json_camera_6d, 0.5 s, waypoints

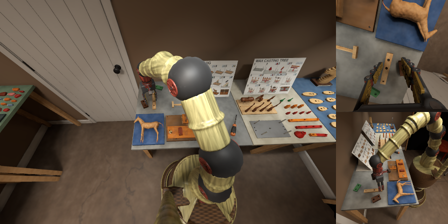R -131 -93 859, 0 52 85, -94 30 -18, 60. Base. Head 0 58. Camera 802, 0 -52 -85
{"arm": {"position": [-0.131, -0.093, 0.859], "rotation": [0.350, 0.798, -0.491, -0.937, 0.300, -0.181], "gripper": 0.060}, "base": [0.000, 0.000, 0.000], "head": [-0.003, 1.020]}

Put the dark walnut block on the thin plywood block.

{"arm": {"position": [-0.205, -0.098, 0.922], "rotation": [0.434, 0.773, -0.463, -0.901, 0.368, -0.230], "gripper": 0.060}, "base": [0.000, 0.000, 0.000], "head": [-0.003, 1.020]}
